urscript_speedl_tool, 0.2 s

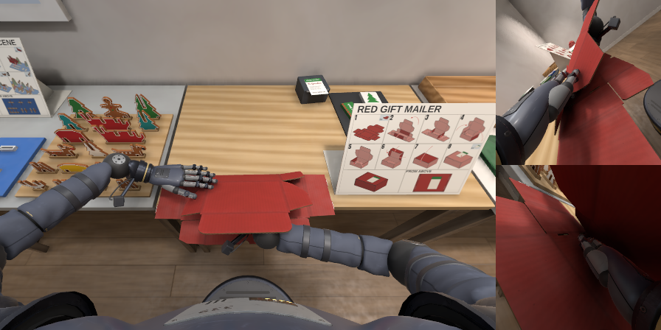R -44 689 284, -14 96 25, -49 -29 82, 30, tips 56 104 74, 26 144 97, 4 154 101, -18 143 97, -40 123 85. L -192 626 319, 38 92 0, -92 38 -2, 31, tips 59 -103 74, 26 -143 96, 5 -153 101, -17 -145 97, -40 -123 85. Base. Head 0 56. Camera 1449, 0 82 57, 100 0 0

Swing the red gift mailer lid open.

speedl(in_tool([0.000, 0.000, 0.000, 0.00, 0.00, 0.00]), a=5) # right
rq_move(216) # right
set_thumb([0.000, 0.000, 0.000]) # right
set_index([0.000, 0.000, 0.000]) # right
set_middle([0.000, 0.000, 0.000]) # right
set_ring([0.000, 0.000, 0.000]) # right
set_little([0.000, 0.000, 0.000]) # right
speedl(in_tool([-0.031, -0.010, -0.021, 0.03, 0.03, -0.01]), a=5) # left
rq_move(170) # left
set_thumb([0.010, 0.005, -0.001]) # left
set_index([0.001, -0.008, -0.003]) # left
set_middle([0.000, 0.000, 0.000]) # left
set_ring([0.000, 0.000, 0.000]) # left
set_little([0.000, 0.000, 0.000]) # left
set_base([0.000, 0.000, 0.00])
set_head([0.00, 0.00])
